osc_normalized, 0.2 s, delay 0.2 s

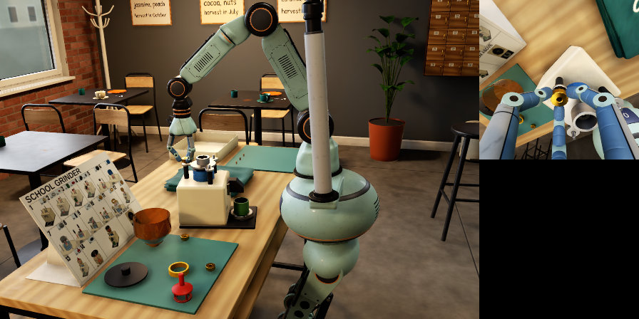R 430 92 238, 0 1 -100, -89 -45 0, 25, tips 0 -20 146, 18 10 146, -17 10 146. Base. Camera -233 1433 738, 31 -89 -33, -95 -31 -3

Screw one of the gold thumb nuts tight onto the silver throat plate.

[0.001, 0.000, 0.009, 0.001, 0.000, 0.188, 0.58, 0.000, 0.000, 0.000, 0.000, 0.000, 0.000, 0.000, 0.000, 0.000, 0.000, 0.000, 0.000]
